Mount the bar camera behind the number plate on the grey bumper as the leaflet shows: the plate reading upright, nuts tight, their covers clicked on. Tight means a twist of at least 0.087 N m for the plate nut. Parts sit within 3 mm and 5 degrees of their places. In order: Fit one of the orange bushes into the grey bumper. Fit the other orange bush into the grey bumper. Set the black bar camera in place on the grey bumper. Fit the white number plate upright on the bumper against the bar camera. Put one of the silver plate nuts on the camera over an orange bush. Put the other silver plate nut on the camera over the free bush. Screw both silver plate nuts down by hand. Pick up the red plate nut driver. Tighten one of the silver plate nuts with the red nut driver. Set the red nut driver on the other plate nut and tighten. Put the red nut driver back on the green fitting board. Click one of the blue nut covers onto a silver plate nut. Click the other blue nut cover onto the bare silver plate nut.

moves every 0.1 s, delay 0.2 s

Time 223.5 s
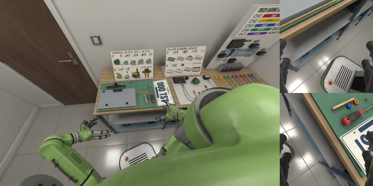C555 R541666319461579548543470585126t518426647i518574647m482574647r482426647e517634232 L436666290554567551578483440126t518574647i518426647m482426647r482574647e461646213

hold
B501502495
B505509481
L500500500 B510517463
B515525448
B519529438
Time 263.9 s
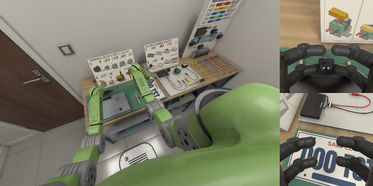C556 R528659400557571542560500420029t518477630i518523631m482523630r482477630e522628303 L410674375471570566591500540007t518514627i518491625m482482629r482518629e443638259

L520502475t500499499
L517502479499500499500
L513502483i500501500m500511495r500489495
L510501487499500500500
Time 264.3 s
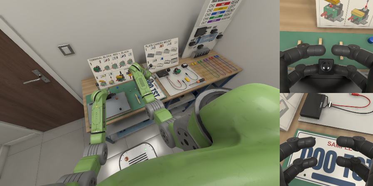C555 R528659400557571542560500420029t518477630i518523631m482523630r482477630e522628303 L419673364472571565592500540007t518514627i518491625m482482629r482518629e446642249

hold
L502500497
hold
Li500499500m500510495r500490495
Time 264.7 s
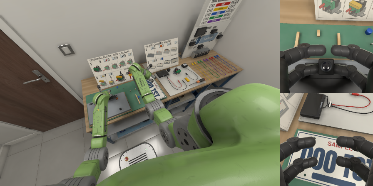C556 R528659400557571542560500420029t518477630i518523631m482523630r482477630e522628303 L422673360472572564592500540005t518513626i518492625m482482629r482518629e448643244

Lt500501501
hold
L500500498
L500502497501501499500
L500503497
L500502498t500499500
R500499499 L500502499i500501500r500489495
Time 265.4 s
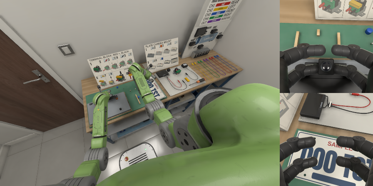C556 R528659400557571542560500420029t518477630i518523631m482523630r482477630e522628303 L423674360473572564592499540007t518514627i518491625m482482629r482518629e448643244

L500503499m500511495
L500503499
L500503499i500499500m500510495r500490495
L500504499t500501500i500499500
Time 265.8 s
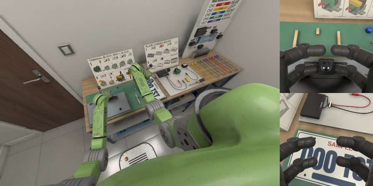C556 R528659400557571542560500420029t518477630i518523631m482523630r482477630e522628303 L423675360473572564592499539006t518513627i518491625m482482629r482518629e448643243

L500504498
L500503498
L500503499
hold
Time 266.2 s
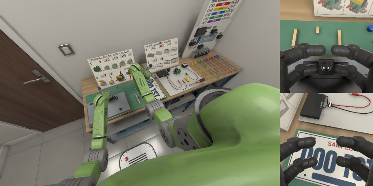C556 R528659400557571542560500420029t518477630i518523631m482523630r482477630e522628303 L422677360473571564592499539007t518514627i518491625m482482629r482518629e448644243

Li500501500
Lt500499500m500511495r500489495
hold
hold
Lt500503501i500496501m500506497r500494497
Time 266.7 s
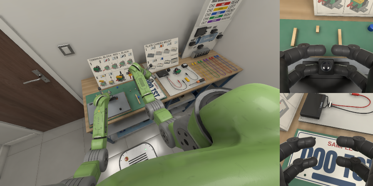C556 R528659400557571542560500420029t518477630i518523631m482523630r482477630e522628303 L422678360473571565592499540006t518513627i518492625m482482629r482518629e448644243

Lt500509503i500488504m500498500r500502500
Lt500512504i500483505m500493501r500507501
Lm500492502r500508502
Lr500507501
Lm500497501r500503501
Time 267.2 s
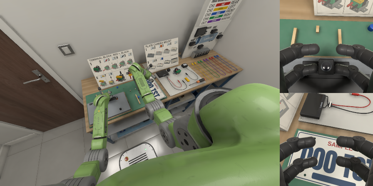C556 R528659400557571542560500420029t518477630i518523631m482523630r482477630e522628303 L422678360473571565592499539028t518523630i518479629m482478629r482522630e448644243

Lr500501500
Lt500500499
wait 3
Rt500496503i500504503m500503503r500496503
Rt500479510i500522511m500521511r500479511
Rt500451509i500551511m500551511r500449511
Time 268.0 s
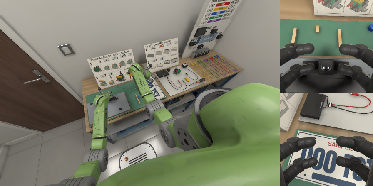C556 R528659400557571542560500420029t518477631i518523631m482523630r482477631e522628303 L422678360473572564592499539035t518526630i518474630m482474631r482526631e448644243

Rt500438498i500568498m500569498r500432498
Rt500447488i500558487m500559487r500441487
Rt500470488
Rt500486491i500513491r500487491
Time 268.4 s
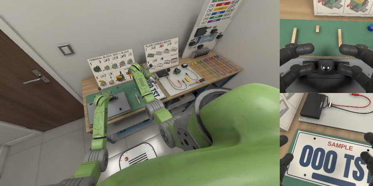C556 R528659400557571542560500420126t518421638i518581641m482581641r482419641e522628303 L422678360473572564592499539035t518526630i518474630m482474631r482526631e448644243

Rt500494496m500503497
hold
R500500498501503503500t500505505i500494504m500494504r500506504 L500494498
R501502498502508506500t500505505m500489507r500511507 L500485498
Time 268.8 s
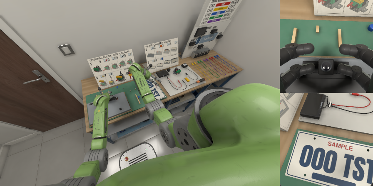C556 R528659400557571542560500420126t518400628i518602629m482602629r482398629e522628303 L422678360473572564592499539035t518526630i518474630m482474631r482526631e448644243

R501505497504514511500i500494503m500495503r500505503 L493479495500499500500
R502508496506520515500t500506504i500495503m500497501r500504502 L480477489
R502510495507525519500i500495503m500497501r500503502 L467482481500498500500i500501500m500501499r500499499
R502512494507529522500t500506504i500495504m500495503r500506504 L457486476500497500500t500497499i500505498m500506498r500494498
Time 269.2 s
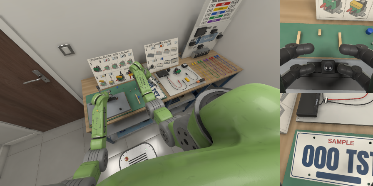C556 R528661399554575538548509413126t518404632i518595633m482594634r482406634e522627304 L420672359473572564592499540035t518526630i518474630m482474631r482526631e447643243

R502513493507532523500t500501501i500498501m500499500r500501500 L452491473500497500500t500498500i500502500m500502500r500498500
R503513494507534522500t500502502i500495503m500495503r500504502 L450493472500497501500t500498499i500503499m500503499r500497499
R503513494505535521500t500499500i500500499m500500499r500500499 L450494472500497501500t500494498i500508497m500508497r500492497
R503513494504535520500i500501499m500501500 L450494471500497501500t500501500i500501500m500501500r500499500
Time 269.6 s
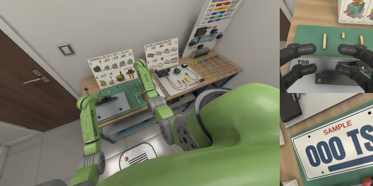C556 R529666397543587525502527404126t518410636i518591636m482591635r482409636e525624308 L403667349471572563590499543030t518524630i518477630m482477630r482523630e445643239

R503513494503535519500t500499499m500502499 L450494472500497501500t500498500i500504499m500505499r500495499
R503513494502535518500 L450494472500497500500t500502502i500495503m500496503r500504503
R503512494500533516500r500499500 L451494472500497500500i500496502m500496502e487500500
R503511495500531514500 L451493472500496501500r500504502e486500501
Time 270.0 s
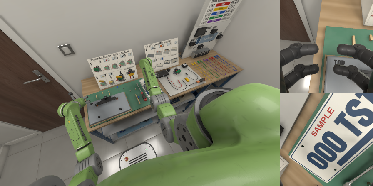C556 R529672394527595513449526418126t518409636i518591636m482591635r482410635e529622311 L382665338468571563589499546025t518522629i518481629m482481629r482519629e441643236

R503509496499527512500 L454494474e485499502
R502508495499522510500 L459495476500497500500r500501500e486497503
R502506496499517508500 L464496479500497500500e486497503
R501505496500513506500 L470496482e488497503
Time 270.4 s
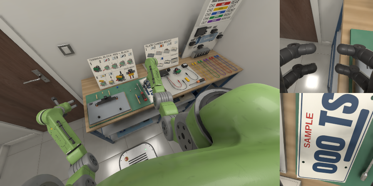C556 R530677393512599504416512447126t518409636i518591635m482591635r482409635e533619313 L362662327466571561587499550029t518523631i518477630m482477631r482522631e436643236

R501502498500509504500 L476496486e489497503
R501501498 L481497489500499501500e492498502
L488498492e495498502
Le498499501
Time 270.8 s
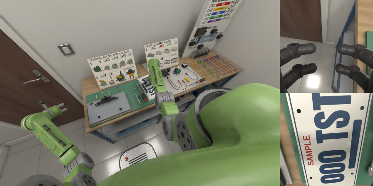C555 R530679392505600502407505462126t518409636i518591635m482591635r482409635e535619313 L351661321464571561586499551030t518523631i518477631m482477631r482523631e431642236

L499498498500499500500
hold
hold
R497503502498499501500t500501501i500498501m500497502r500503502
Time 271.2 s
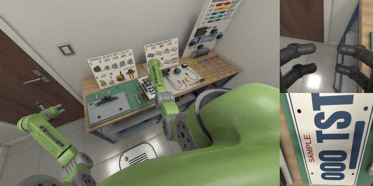C555 R530679392505600502408505462126t518409636i518591635m482591635r482409635e535619313 L348661319463571560585499553030t518523631i518477631m482477631r482523631e429641236

R493507504495499502500t500504503i500493504m500492505r500508505
R491514505493499502500t500501501i500499501m500498502r500502502
R492519504494500501500m500501499r500499499
R496520502496500501500m500503498r500497498
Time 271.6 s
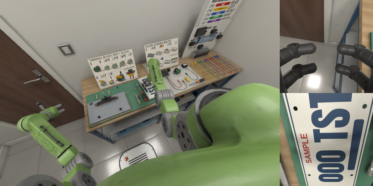C555 R528681393503600497408502461126t518412637i518587637m482587638r482413638e535617317 L348661319463571560585500553030t518523631i518477631m482477631r482523631e429641237

R499518499
R500514498
R500511498
hold
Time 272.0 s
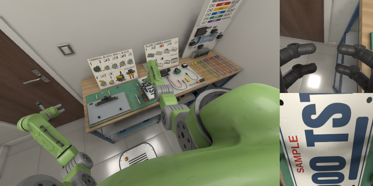C556 R527690393502600491408499461126t518411637i518589637m482589637r482411637e534614322 L348661319463571560585500553030t518523631i518477631m482477631r482523631e430641236

hold
L500500500
R501500499t500503502i500498502m500498502r500503502
Rt500509506i500492506m500492506r500508506
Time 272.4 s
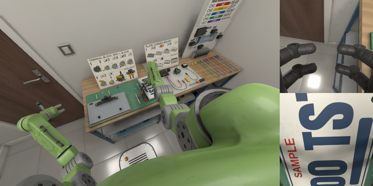C556 R526692394502600492408499461126t518411637i518589637m482589637r482411637e534615323 L348661319463571560585500553030t518523631i518477631m482477631r482523631e429641236

Rt500512508i500488508m500488508r500512508
Rt500511507i500487508m500487508r500513508
R500500498t500497498i500499500m500498501r500515507
Rt500504501i500490504m500490504r500510504
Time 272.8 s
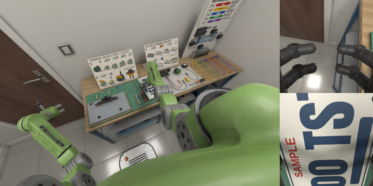C555 R527692394502600493408499461126t518417642i518584641m482584641r482415641e534615323 L348661319463571560585500553030t518523631i518477631m482477631r482523631e429641237

Rt500516506i500473509m500473509r500525509
Rt500528509i500455511m500455511r500542510
Rt500531509i500451510m500451510r500549510
Rt500531508
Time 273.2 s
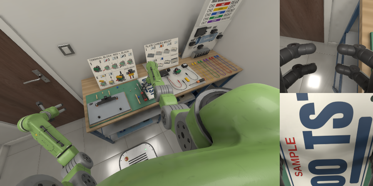C555 R526691394502600493408500461126t518418642i518582642m482582642r482417642e534615323 L348661319463571560585500553030t518523631i518477631m482477631r482523631e429641237

hold
hold
R500496497m500452509
R500488497
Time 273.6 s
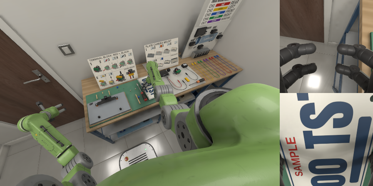C555 R526691394502600493408499461126t518419642i518582642m482582642r482418642e534615323 L348661319463571560585500553030t518523631i518477631m482477631r482523631e429641237

R500476498500499500500
R498466497500498500500
R490466489500493501500t500526505i500460500m500460500r500541501
R481467484501488501500t500519500i500475494m500475495r500526495
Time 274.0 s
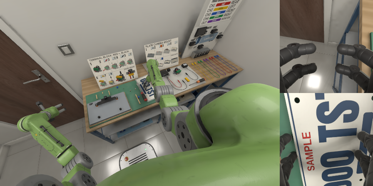C556 R526685393502600493408499461089t518442649i518548651m482548651r482450651e534614321 L348661319463571560585500553030t518523631i518477631m482477631r482523631e429641236

R479478483500487501500t500493496i500522495m500522495r500479495
R487490490t500480495i500537497m500537497r500464497
R496498496499497500500t500478496i500538498m500538498r500463498
R501500500i500519498m500519498
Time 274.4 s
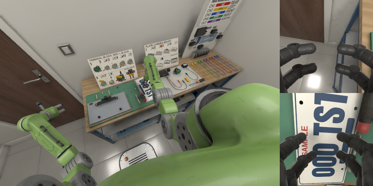C555 R520674389502600494415499448065t518453649i518535649m482535649r482465649e532614316 L348661319463571560585500553030t518523631i518477631m482477631r482523631e429641237

Rt500496500
hold
hold
hold
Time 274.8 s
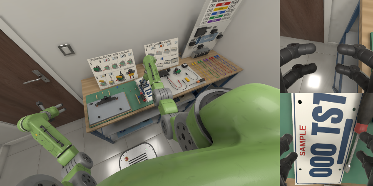C556 R519674388502600494415499447109t518437647i518562647m482562647r482438647e531614316 L348661319463571560585500553030t518523631i518477631m482477631r482523631e429641236

R501502501501502499500t500498500i500502500m500502500r500498500
R503506504503503498500t500493500i500508500m500508500r500492500
R504508506503504498500t500488499i500513499m500513499r500487499
R504508506503504498500t500483495i500516495m500516495r500484495
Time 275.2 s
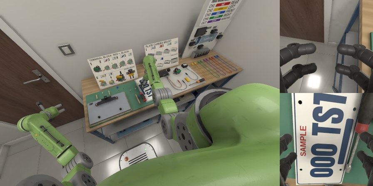C555 R520675389503600495414500448112t518435647i518564647m482564647r482436647e531614316 L348661319463571560585500553030t518523631i518477631m482477631r482523631e430641237

R504508506504504498500i500512495m500512495r500488495
R504509506504504498500t500493496m500508496
R504509506504505498500
R504510506504505498500
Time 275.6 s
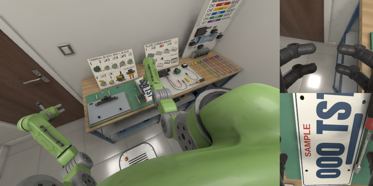C556 R521679392506600499412505453126t518418643i518580643m482580643r482420643e531616316 L348661319463571560585500553030t518523631i518477631m482477631r482523631e429641236

R504513505504504498500
R503515504503503499500
R502514502
R501512500
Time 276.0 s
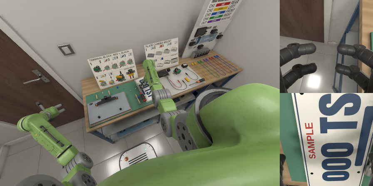C555 R523684395509600503409509459126t518417641i518582642m482583642r482418642e531617317 L348661319463571560585500553030t518523631i518477631m482477631r482523631e429641237

R500508499501500499500
R500505498
R502501499
R504500500
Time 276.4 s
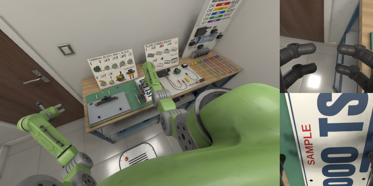C556 R523688395509599504409510460126t518417641i518582642m482583642r482418642e531618317 L348661319463571560585500553030t518523631i518477631m482477631r482523631e429641236

R507500500
R509500501
R511499501m500499500
R512499502
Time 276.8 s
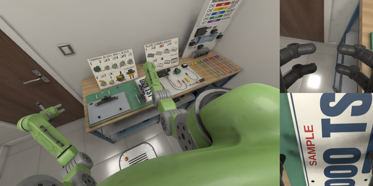C555 R525689396509599504409510460126t518417641i518583641m482584641r482418642e531619317 L348661319463571560585500553030t518523631i518477631m482477631r482523631e430641237

R512500501
R512500501
R512500501m500498501
R511500502
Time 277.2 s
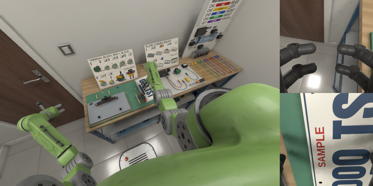C555 R529688397509600504409510460126t518417641i518584641m482584640r482418642e533618318 L348661319463571560585500553030t518523631i518477631m482477631r482523631e429641237

R510500502i500497502m500497502
R509499501t500497498i500499500m500499500r500496498
R507497500t500493495i500504496m500504497r500492495
R503493500i500504495m500505496r500493495
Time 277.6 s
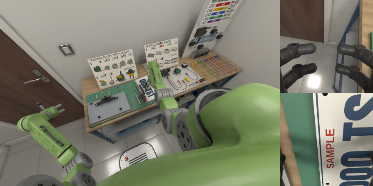C555 R533688398509600504409509460126t518417641i518586640m482585640r482418642e535618319 L348661319463571560585500553030t518523631i518477631m482477631r482523631e430641237

R499486499i500505496m500505496
R496482498500500500500i500503498m500503498
R493485495496500502500i500501500
R491491492493500504500
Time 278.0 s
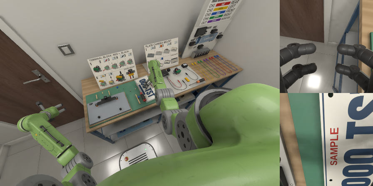C556 R534685398509599504409510460126t518410637i518590636m482590636r482411637e535617318 L348661319463571560585500553030t518523631i518477631m482477631r482523631e429641236

R491496493492500505500
R494500494493500504500
R497500496m500499500
hold
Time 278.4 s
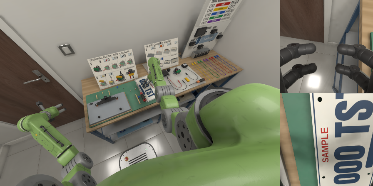C555 R530682396504600495409502459126t518410636i518590636m482591636r482410636e535614321 L348661319463571560585500553030t518523631i518477631m482477631r482523631e429641237

R500499498
hold
R499500499
R493504500503500499500
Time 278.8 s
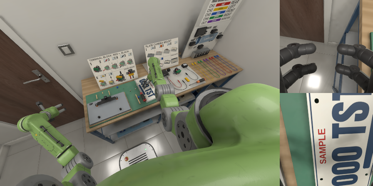C556 R530682395503600493409500459126t518410636i518590636m482590636r482410636e535612322 L348661319463571560585500553030t518523631i518477631m482477631r482523631e429641236

R487508502506500498500
R484512502507500497500
R484512501506500498500
R490512500504500499500
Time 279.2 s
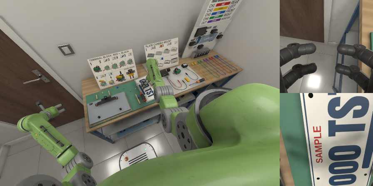C556 R526684396505600498409504460126t518410636i518590636m482590636r482410636e533614321 L348661319463571560585500553030t518523631i518477631m482477631r482523631e429641236

R495511499
R497507498
R496503497501500500500
R495501496
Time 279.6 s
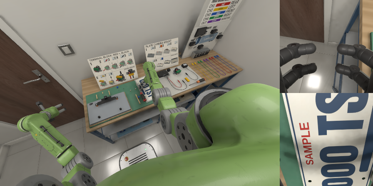C555 R522689396507600502409507460126t518410636i518590636m482590636r482410636e531617319 L348661319463571560585500553030t518523631i518477631m482477631r482523631e430641237

R495500496m500501500
R496499497
R497500497
R498503498
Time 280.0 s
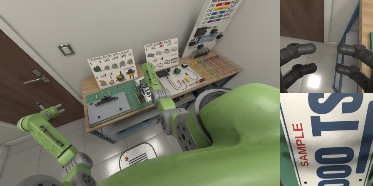C556 R520690395507600503409508460126t518410636i518590636m482590636r482410636e530618318 L348661319463571560585500553030t518523631i518477631m482477631r482523631e429641236

R500504499
R502503500
R504501500
R506501501m500499501
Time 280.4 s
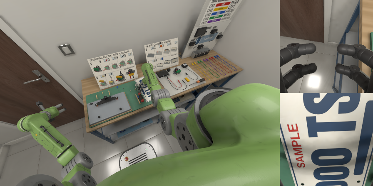C555 R519691395507600503409508460126t518410636i518590636m482591636r482410636e530618318 L348661319463571560585500553030t518523631i518477631m482477631r482523631e429641237

R508501502m500498501
R509500502
R510500502i500497502m500496502
R510500503
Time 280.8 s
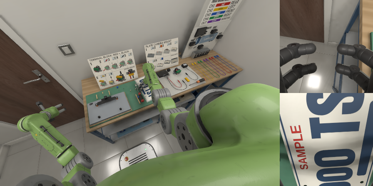C555 R522692396507600503409507460126t518410636i518592635m482592635r482410636e531618319 L348661319463571560585499553030t518523631i518477631m482477631r482523631e430641237

R510500503i500496503m500495503
R509500503
R509501502m500494504
R510501503i500495503
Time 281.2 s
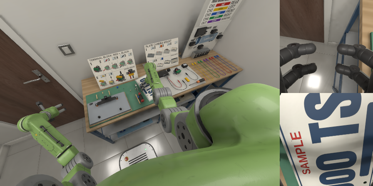C555 R525692398506600503409507460126t518410636i518592635m482592635r482410636e532617320 L348661319463571560585500553030t518523631i518477631m482477631r482523631e430641237

R510501503m500493504
R510500503i500494503
R509501502m500492505
R503500499
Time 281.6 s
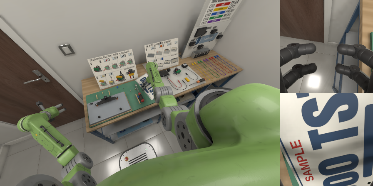C555 R528692399506600503409507460126t518410636i518591636m482592635r482410636e534616322 L348661319463571560585499553030t518523631i518477631m482477631r482523631e430641237

R496497496m500492505
R495489496
R497482497
R500480496497500501500i500501500m500496502
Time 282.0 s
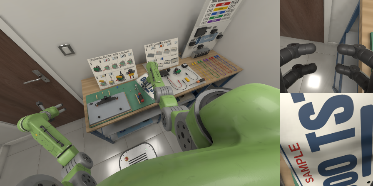C555 R528690399506600503409507460126t518410636i518588637m482588637r482410636e534616321 L348661319463571560585500553030t518523631i518477631m482477631r482523631e429641237

R501483495494500502500i500503499m500503499
R502489495493500503500m500505497
R501495495493500503500i500502499m500505497
hold
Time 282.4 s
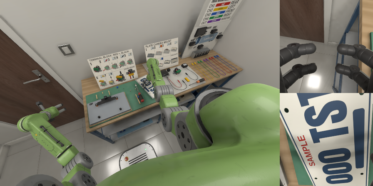C555 R528683398505600498409504460126t518410636i518589637m482586639r482410636e534614322 L348661319463571560585500553030t518523631i518477631m482477631r482523631e429641237

hold
R501499498
hold
hold
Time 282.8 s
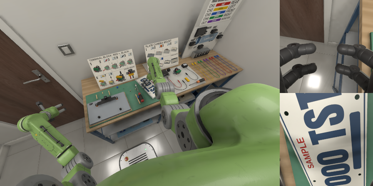C556 R528683397503600493408499460126t518410636i518590637m482590637r482410636e535611324 L348661319463571560585500553030t518523631i518477631m482477631r482523631e429641236

hold
R499501500500497500500i500499500
R498503501499494500500
R496504501499491501500
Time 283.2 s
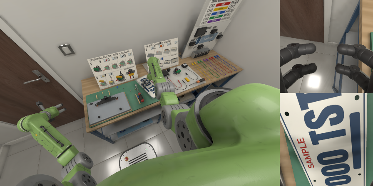C555 R529683397503600493409500459126t518410636i518590637m482590637r482410636e535611324 L348661319463571560585500553030t518523631i518477631m482477631r482523631e429641236

R496506501499489501500t500501500
R496511500500490501500
R498515500500493500500
R499515499
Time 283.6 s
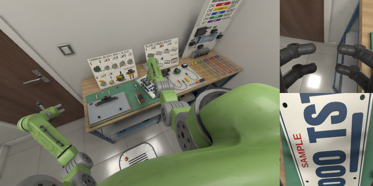C556 R527686398503600492415498448126t518411636i518589637m482590637r482410636e534610326 L348661319463571560585500553030t518523631i518477631m482477631r482523631e429641236

R500512499
hold
R500502498
hold
